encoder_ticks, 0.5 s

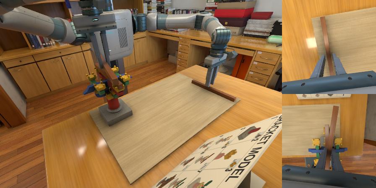R joints 122 48 -99 113 -66 95 -105, 516 -249 1034, 1 0 -100, -19 -98 0, 17. L joints 89 45 -94 91 89 -85 45, 655 300 795, 0 0 -100, -2 -100 0, 30. Torso joints 577. Base. Camera 1012 -413 1223, -70 45 -56, 58 81 -7
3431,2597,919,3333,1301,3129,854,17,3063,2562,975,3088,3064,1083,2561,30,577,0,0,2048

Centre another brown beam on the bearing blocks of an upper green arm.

3426,2704,911,3443,1284,3132,750,10,3062,2562,975,3087,3063,1084,2560,30,577,0,0,2048
